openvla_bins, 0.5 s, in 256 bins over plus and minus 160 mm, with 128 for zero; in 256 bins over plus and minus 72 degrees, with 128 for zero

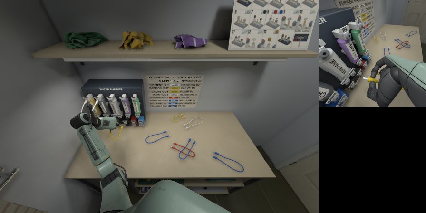R -364 120 816, -35 23 91, 94 10 33, 0, tips 22 41 128, 28 67 130, 8 55 76, -14 52 67. Base. Head -63 43. Camera 885, 0 -73 -68

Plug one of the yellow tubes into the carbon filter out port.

110 90 104 130 120 131 0 129 129 127 128 128 128 128 128 128 128 128 128 128 128 128 128 128
